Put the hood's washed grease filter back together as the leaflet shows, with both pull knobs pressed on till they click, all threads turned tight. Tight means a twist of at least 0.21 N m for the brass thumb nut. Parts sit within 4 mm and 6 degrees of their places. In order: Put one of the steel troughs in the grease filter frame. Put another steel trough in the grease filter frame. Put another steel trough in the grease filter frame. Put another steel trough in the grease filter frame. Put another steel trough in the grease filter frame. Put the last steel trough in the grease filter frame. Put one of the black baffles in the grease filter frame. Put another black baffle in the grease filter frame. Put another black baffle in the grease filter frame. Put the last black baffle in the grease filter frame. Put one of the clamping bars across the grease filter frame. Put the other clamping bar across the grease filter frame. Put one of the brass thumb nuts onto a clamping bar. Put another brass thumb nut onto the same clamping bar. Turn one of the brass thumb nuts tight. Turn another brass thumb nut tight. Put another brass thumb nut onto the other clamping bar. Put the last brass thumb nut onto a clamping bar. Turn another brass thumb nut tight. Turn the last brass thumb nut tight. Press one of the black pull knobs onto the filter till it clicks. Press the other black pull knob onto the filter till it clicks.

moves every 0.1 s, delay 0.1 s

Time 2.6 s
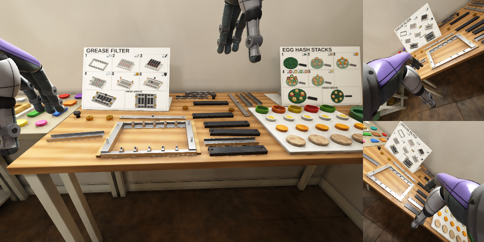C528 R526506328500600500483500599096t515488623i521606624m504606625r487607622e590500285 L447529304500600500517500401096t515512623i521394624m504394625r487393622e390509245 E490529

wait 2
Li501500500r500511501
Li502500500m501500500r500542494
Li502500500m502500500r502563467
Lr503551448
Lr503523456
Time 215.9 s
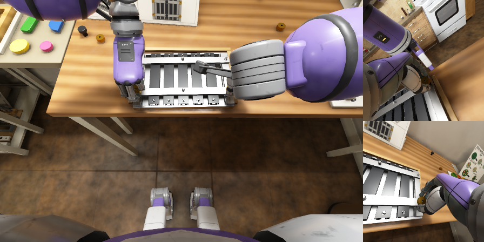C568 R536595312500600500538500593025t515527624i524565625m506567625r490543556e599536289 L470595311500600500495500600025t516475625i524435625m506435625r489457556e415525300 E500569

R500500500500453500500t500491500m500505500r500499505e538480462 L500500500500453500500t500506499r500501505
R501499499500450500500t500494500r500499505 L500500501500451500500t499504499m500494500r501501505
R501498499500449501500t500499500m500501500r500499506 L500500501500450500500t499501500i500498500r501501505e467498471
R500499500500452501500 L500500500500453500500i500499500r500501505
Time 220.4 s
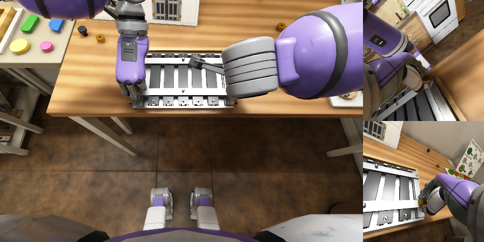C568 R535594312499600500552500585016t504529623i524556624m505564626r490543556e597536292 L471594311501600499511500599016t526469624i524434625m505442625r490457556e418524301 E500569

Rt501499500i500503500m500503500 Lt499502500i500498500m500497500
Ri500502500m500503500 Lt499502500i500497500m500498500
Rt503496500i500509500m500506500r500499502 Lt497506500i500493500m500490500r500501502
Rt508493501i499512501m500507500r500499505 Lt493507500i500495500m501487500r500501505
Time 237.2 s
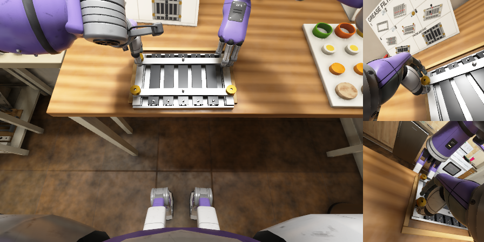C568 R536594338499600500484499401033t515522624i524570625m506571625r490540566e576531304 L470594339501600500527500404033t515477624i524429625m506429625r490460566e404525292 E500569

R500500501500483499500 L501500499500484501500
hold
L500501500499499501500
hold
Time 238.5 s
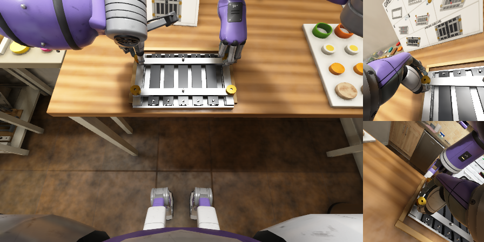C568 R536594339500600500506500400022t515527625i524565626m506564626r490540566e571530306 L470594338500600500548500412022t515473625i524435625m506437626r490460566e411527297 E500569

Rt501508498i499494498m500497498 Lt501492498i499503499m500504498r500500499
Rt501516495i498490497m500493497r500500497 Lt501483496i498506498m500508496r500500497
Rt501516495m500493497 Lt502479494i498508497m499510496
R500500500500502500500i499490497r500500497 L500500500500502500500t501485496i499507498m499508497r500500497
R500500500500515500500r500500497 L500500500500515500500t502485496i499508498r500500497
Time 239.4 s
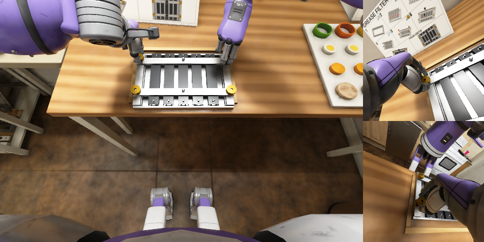C568 R536594339500600500457500410019t513529624i525563625m506563625r490540560e578531304 L470594338499600500500500400019t515471624i524436625m506438625r490460560e403525291 E500569

R501500500500549500500t505522493i497488496m500490496r500501498e542499477 L502501499499550499500t501479493m500510495e483483482
R501500500500542501500r500501498 L502500498500542499500r500499498
R502500500500534501500i498487496 L502500498500534499500i498511496r500499498e499482498
R502500499500529501500r500501499 L501500499500529499500
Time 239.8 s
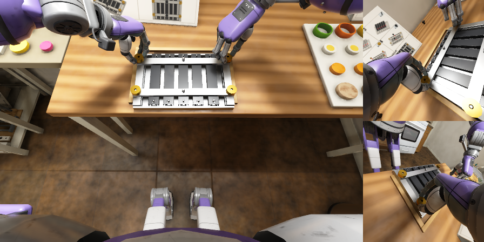C568 R536594338500600500410500457019t514529624i524564625m506562625r490541557e595531294 L470594338500600500437500422019t514471624i524436625m506438625r490459557e395518283 E500569

R501500499500528500500 L501500500500527500500
R501500499500528500500e519493483 L501500500500528500500e502509503
R501500499501528500500 L501500499500529500500
R501500499501529500500 L501500499500530500500
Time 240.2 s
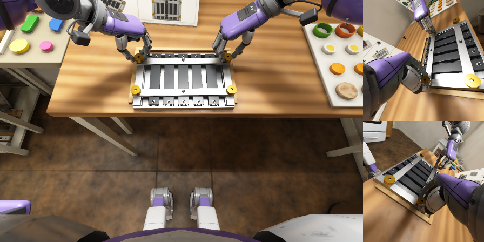C568 R536594339500600500400500498019t514530624i524564626m506562625r490542556e603530287 L470594338500600500411500455019t514471624i524437625m506438625r490458556e396516285 E500569

R501500499500530500500e513488487 L501500499500530500500
R501500499500532500500 L501499498500532499500
R501500499500532500500e509484491 L501500498500533499500
R501500498500532500500 L501500498500533500500
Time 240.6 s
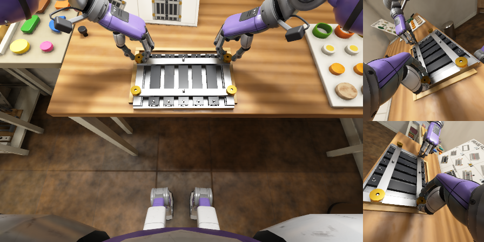C568 R536594338500600499410501543019t515530624i524564626m506562625r490542556e609525282 L470594338501600500400501500019t514471624i524437625m506438625r490458556e399524288 E500569

R501500498500532500500e505503493 L501499498500533501500
R501500498500533500500 L501500499500534501500
R501501498501536500500 L500500499500536500500
R500501499501542499500 L500500499500541501500e534501521
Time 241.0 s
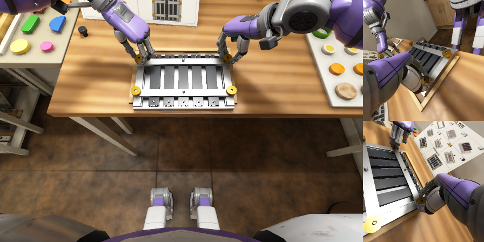C568 R536594338500600499441501581019t515530624i524564626m506562625r490542556e611525279 L470594338501600500413501549019t515471624i524437625m506438625r490458556e408528295 E500569

R500500499500547499500 L500500499500547501500
R500500499500551500500e477512524 L499500499500551501500
R499500500500552500500 L499500499500551501500e540497516
R499500500500547499500 L499500499501548502500
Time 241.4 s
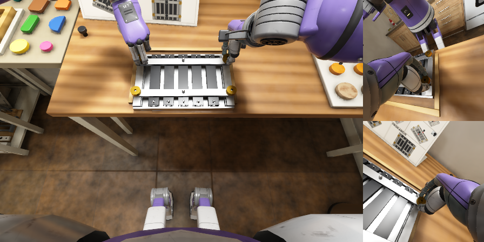C568 R536594338499600499508501600019t515529624i524564626m506562625r490542556e606530285 L470594338502600500465501594019t514471624i524437625m506438625r490458556e424529303 E500569

R499500499500540498500 L499500500501541502500t503478493i498509498m500509497r500499500
R499500499500524498500 L499499500500523501500
R499500500500508499500 L498499500500508501500
Rt505519494i498489496m499493497r499501499 L498500500
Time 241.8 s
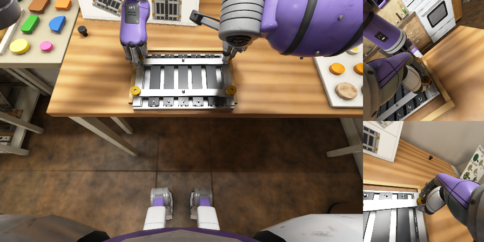C568 R536594338500600500553500585019t514529624i524563626m506562625r490542556e595534294 L470594338501600499512501599019t516471624i523436625m506438625r490457556e434528307 E500569

Rt505516495i498490497
R500500500t504511497i499493498m500496498r500501500 Lt501483495i499508497m499507497
Rt501504499i500497499m501498499r501500501 Lt500494499i500503499m500502499
Rt499500500i500501500m501501500r501499501 L498500500501499501500t500501500i500499500m500499500
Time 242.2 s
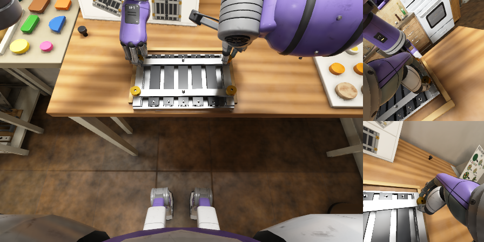C568 R536594338500600500553500585019t515529624i524564626m506562625r490543555e594534294 L470594338501600499513501599019t516472624i523437625m506439625r490457556e435528307 E500569

Rt499499500m500501500 Lt500501500i500499500
R500500500500496500500t499499500i500502500m500502500 L499500500500497501500t500501500i500498500m500498500
R500500500500483500500t500498500i500502500m500502500e513493492 L499500501500483501500t500501500i500497500m500498500e493499498
R500500500500468500500t500495500i500506500m500506500r500499501 L500500500500468500500t501505500i500494500m500492500r500501502
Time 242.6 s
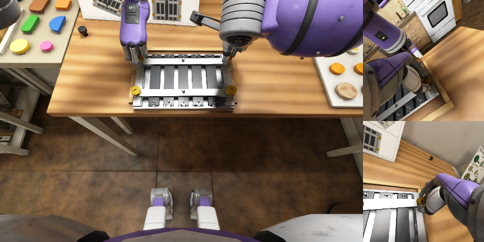C568 R536594338500600500548500588024t514527624i524566626m506564625r490542556e595534294 L470594338500600500507500600024t515474625i523435625m506436625r490457556e434528307 E500569

R500500500500456500500m500507500r500499505 L500500500501456500500t500505500r500501505
R501500499500451500500t501497500i499503500m500505500r500498506e531488472 L500500500500451500500t500502500r500501505e463501486
R501500499500450500500r500499506 L500500500500449499500r500501506
R500500500499450501500t501500500r500499505 L500500500500450499500r500501505e458497479
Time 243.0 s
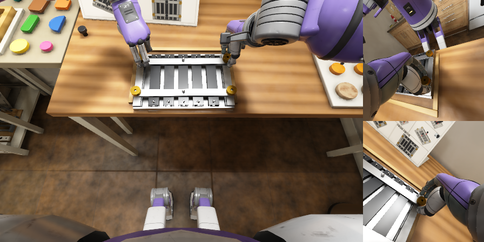C568 R536594338501600500484500599034t515522624i524571626m506571625r491540562e606529284 L470594338499600500444500583034t515478625i523429625m506429626r490458561e423528303 E500569

R501499500500456501500e510482489 L500499501500456499500r500501504
R501498501500463501500 L500499501500463499500
R501500501500467501500 L500500500500467499500
R500500502500468501500 L500500500500467499500
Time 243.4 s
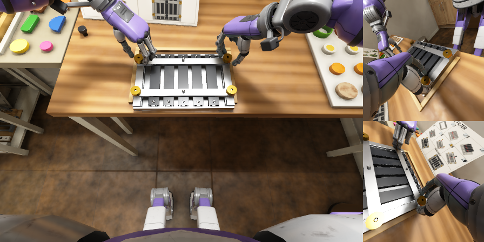C568 R536594338501600499429501570034t515522624i523571626m506571625r491540565e611523279 L470594338500600500406500534034t515478625i523429625m506429626r490460565e407527295 E500569

R500499502500468501500 L500500500500468500500e480490483
R500499501500468500500e492505509 L500500500500468500500
R500500500500468500500 L501500501501468500500
R499500500500469501500 L500500500501470500500e491481491
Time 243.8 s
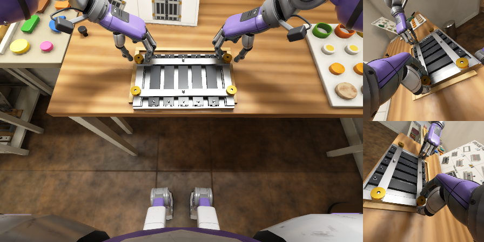C568 R537594339501600500404501529034t515522624i523571626m506571625r491540565e609523282 L470594338499600500401499485034t515477625i523429625m506429626r490460566e399523288 E500569

R499501500500471501500 L500500500500472500500
R500500500500472500500e485505514 L500499500500473499500
R500500500500472499500 L500499499500472499500e495494494
R500500501500472499500 L500500499499472500500e492511493
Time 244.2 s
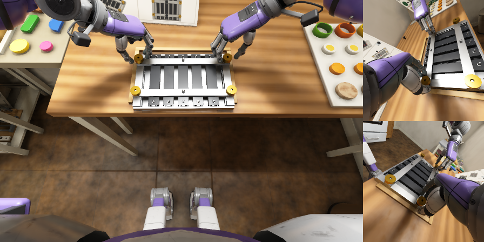C568 R536594338500600500401500486034t515522624i523571626m506571625r491540565e603527288 L470594338500600500416500445034t515477625i523429625m506429626r490460566e396515285 E500569

R500501500500472500500 L500501500500472500500e494522495
R500500500500470500500 L500500502501469500500e496527496
R500501500500461499500 L499500501500460500500e502530501
R499500501500453499500 L499500501500452500500
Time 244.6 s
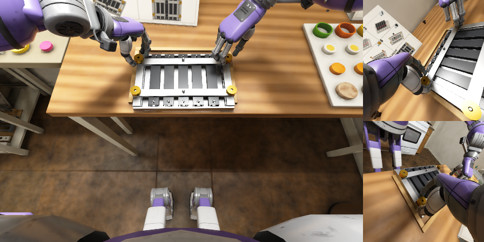C568 R536594338499600500414499449034t515522624i523571626m506571625r491540565e594529295 L470594338500600500443500418034t515477625i523429625m506429626r490460566e394523283 E500569

R499500500500448499500e456499523 L500500501501448500500
R499501500500449499500 L500500501501448501500
R500500500501454499500 L500500500500454501500e533509527
R500500500500462499500 L500500500500462501500e531502523
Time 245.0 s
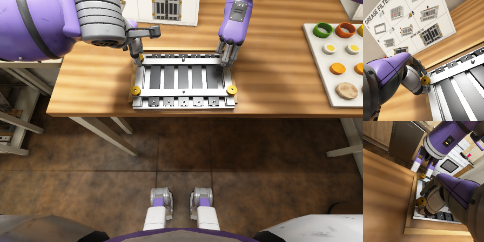C568 R536594338499600500479499402034t515522624i523571626m506571625r491540565e577529304 L470594338501600500522500403034t515477625i523429625m506429626r490460566e402531290 E500569

R500500501500478499500 L500500499500478501500
hold
L500501500499499501500
L500500500
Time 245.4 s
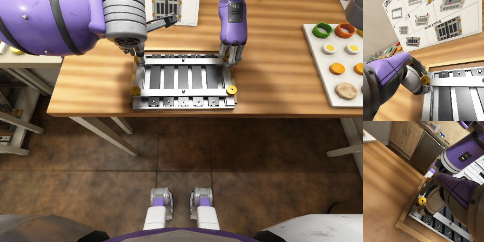C568 R536594338500600499506499400034t515522624i523571626m506571625r491540565e571529306 L470594338500600500548500412034t515477625i523429625m506429626r490460566e410532296 E500569

hold
Rt500503500i500495500m500497500 Lt500496500i500503500m500504500
Rt500505500i500494500m500495500 Lt500495500i500505500m500505500
Rt500505500i500494500 Lt500495500m500506500
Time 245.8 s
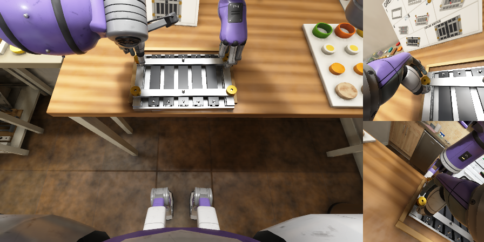C568 R536594338500600500506500400030t515524624i523568626m506570625r491540565e571528306 L470594338500600500548500412030t515476625i523431625m506431626r490460566e410532296 E500569

Rt500504500i500494500m500495500 Lt499495500i500505500m500506500
Rt500504500i500498499m500495500 Lt499500500i500505500m500506500
R500500500t500499500i500499499m500495500 Li500505500m500506500
Rt500505499i500495499m500499499 Lt500494498i500502499m500503498
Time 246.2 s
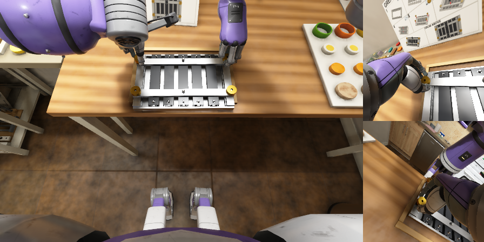C568 R536594338500600500506500400023t515527625i524565626m506565626r491540565e571528306 L470594338500600500548500412023t515474625i524436626m506437626r490460566e410532296 E500569

Rt501514496i499490498m500495497r499501498 Lt501483496i499505498m500505497r500500498
Rt502521493i498487496m500492496r500500497 Lt502475492i499508497m500509495r500500497
Rt501517495i498489497m500493497r500500497 Lt502476492i499510497m499510496
R500500500500503500500t502517495m499492498r500500497 L500500501500504500500t503476492m499511495r500500497
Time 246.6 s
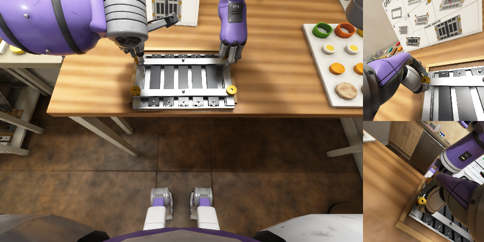C568 R536594338500600500506500400020t515529624i524563626m507564625r490540563e571528306 L470594338500600500548500412019t515471624i524436625m506437625r490459563e410532296 E500569

R501500500500518500500i498489497r500500497 L500500501500518500500i498511496r500500497
R501500500500534500500t502516496m499493498r500500497e521501493 L500500501500533500500i498511497e475491483
R500500500500544500500t503517495m500493497r500501497 L501500501500544499500t502477492i498510497r500500497
R501500500500549500500t504519494i498488496m500492496r500501497 L501500500500550499500e469488473
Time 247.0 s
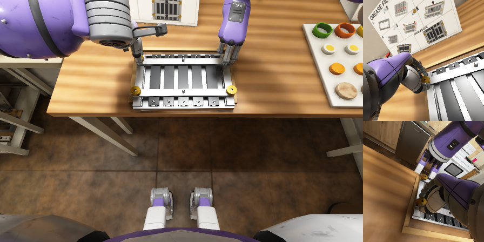C568 R536594338500600500472500404020t514529624i524563626m506564625r490540560e575529305 L470594338499600499516500401018t516471624i524437625m505438625r490459560e405530292 E500569

R501500500500551500500t504522493i498487496m500491496 L501500499500552500500
R501500500500549501500m500490496r500501498e542497476 L502500499500549500500t501477492r500499498e484483484
R501500499500542501500 L501500499500543499500
R501500499500536501500r500501499 L501500499500536498500e498484498
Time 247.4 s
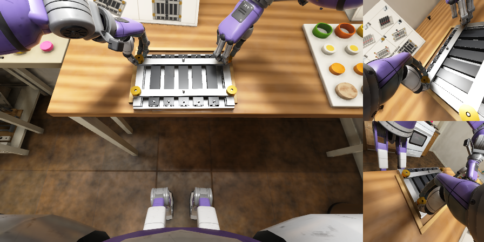C568 R536594338501600500414500449019t514529624i524563626m506564625r490542557e592529296 L470594338499600499444499417018t516470624i524437625m505438625r490459557e395525283 E500569

R501500499500532501500 L501500499500531499500r500499499
R501500499501533500500 L501500499500532500500
R501500499501532500500e520491482 L501500499500532500500
R501500499500531500500 L501500499500532500500
